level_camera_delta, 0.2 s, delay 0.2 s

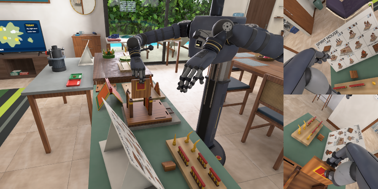R 0 349 871, 4 100 -5, 25 -6 -97, 1, tips 15 37 124, 24 53 125, 7 53 125, -10 43 56, -22 42 51. L 195 250 595, 0 100 0, 85 0 52, 96, tips 15 12 123, 21 -106 124, 4 -106 125, -13 -107 122, -28 -104 102. Base. Camera 632, 0 44 90, 100 -1 0

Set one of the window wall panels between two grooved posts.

R500514500500500500499t502518493i498492497m499491495r500500500l501499501 L500500500500500500500 B500500500
